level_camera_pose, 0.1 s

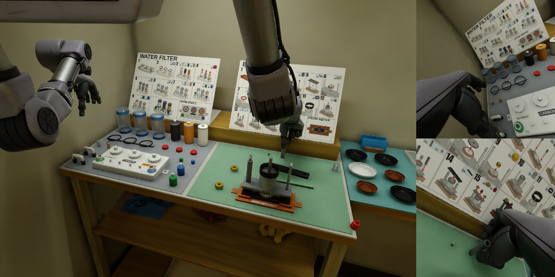R 305 501 914, 0 100 0, 48 0 88, 25, tips 15 27 125, 22 67 125, 5 67 125, -11 40 66, -27 38 59. L -408 333 862, 0 100 0, -3 0 -100, 96, tips 15 12 123, 26 -105 124, 5 -106 125, -16 -106 122, -40 -102 103. Base. Camera 569, 0 47 88, 100 -1 0
R576625479500600500548500588025t500500500i500500500m500500500r500500500l500500500 L398583466500600500497500400096t500500500i500500500m500500500r500500500l500500500 B500500500

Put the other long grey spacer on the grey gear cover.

R576625478500600500548500588024t500502500i500499500l500500499
